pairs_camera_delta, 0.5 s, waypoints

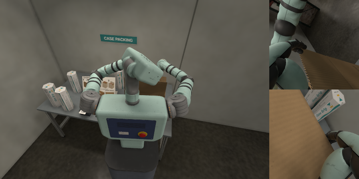R 222 -93 1243, 3 93 37, -7 -37 93, 81, tips 12 -25 95, 18 102 96, 4 102 98. L 81 -59 947, 10 60 80, -97 -13 22, 81, tips 12 31 89, 18 -110 90, 4 -111 91. Base. Camera 1157, 0 -77 -64

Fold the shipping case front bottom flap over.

R: position x=+0 y=+0 z=+2 rotation rx=+0.9 ry=+0.0 rz=+0.1 thumb thumb_x=+1 thumb_y=+1 thumb_z=+1 index index_x=+0 index_y=+0 index_z=+0 middle middle_x=+0 middle_y=+1 middle_z=+0 | L: position x=+9 y=+6 z=+62 rotation rx=+3.8 ry=-1.8 rz=+1.5 thumb thumb_x=+0 thumb_y=+0 thumb_z=+0 index index_x=+0 index_y=+0 index_z=+1 middle middle_x=+0 middle_y=+0 middle_z=+0 | base forward=+0 left=+0 turn_left=+0.0
